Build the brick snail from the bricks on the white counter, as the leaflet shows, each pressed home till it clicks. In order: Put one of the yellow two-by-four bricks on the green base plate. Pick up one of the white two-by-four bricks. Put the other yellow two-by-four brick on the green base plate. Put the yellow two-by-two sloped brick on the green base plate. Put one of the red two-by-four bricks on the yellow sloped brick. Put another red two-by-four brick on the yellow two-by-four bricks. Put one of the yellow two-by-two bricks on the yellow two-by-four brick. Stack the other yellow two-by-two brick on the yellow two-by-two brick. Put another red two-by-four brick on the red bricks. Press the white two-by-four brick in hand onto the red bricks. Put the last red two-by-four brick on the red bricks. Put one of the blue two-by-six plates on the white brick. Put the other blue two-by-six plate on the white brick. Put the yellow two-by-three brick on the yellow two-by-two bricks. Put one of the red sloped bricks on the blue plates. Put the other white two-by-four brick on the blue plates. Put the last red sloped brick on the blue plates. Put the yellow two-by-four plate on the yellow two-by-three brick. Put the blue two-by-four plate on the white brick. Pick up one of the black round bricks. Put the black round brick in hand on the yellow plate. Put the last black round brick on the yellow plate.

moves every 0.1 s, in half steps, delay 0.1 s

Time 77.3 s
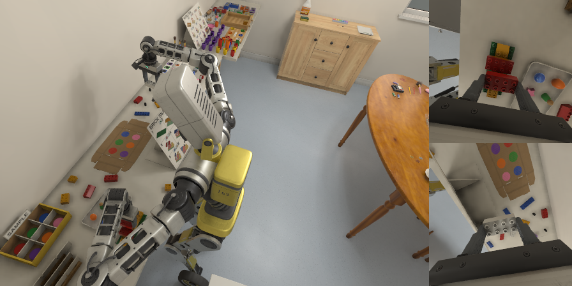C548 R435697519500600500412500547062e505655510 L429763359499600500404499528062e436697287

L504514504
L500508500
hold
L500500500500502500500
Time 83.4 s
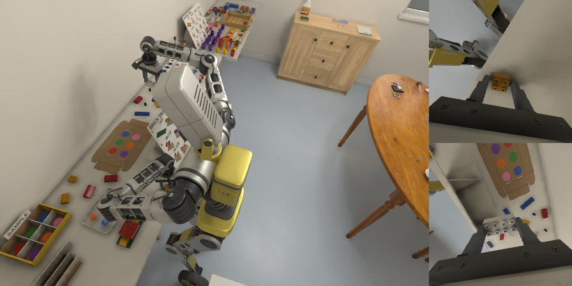C548 R435697519500600500412500547062e505655510 L465778414500600500400500491047e422723356

L500500500500500500460
L500500500500500500460
L500500500500500500490
L502500500500500500490
L502500500500500500490
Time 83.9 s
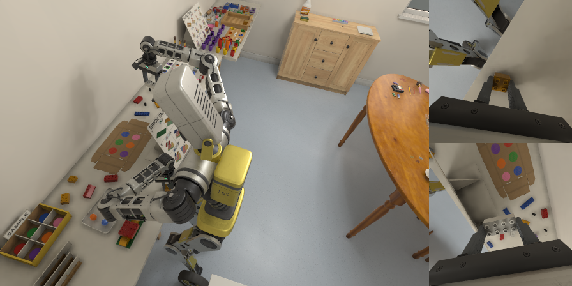C548 R435697519500600500412500547062e505655510 L465778414500600500400500491030e422723356

hold
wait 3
L498482500
L495464494500502500500
L484450478500510500500
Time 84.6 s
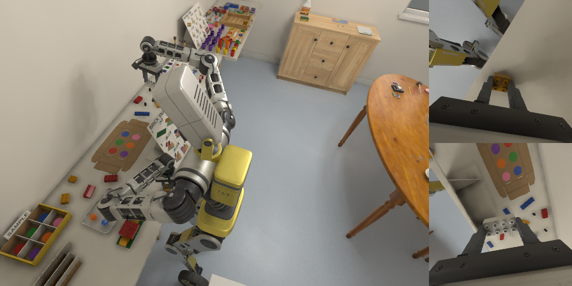C548 R435697519500600500412500547062e505655510 L465777414500600500400500491030e422722356

L467444455500516500500
L447454431500520500500
L435470412498524500500
L428484403498528500500
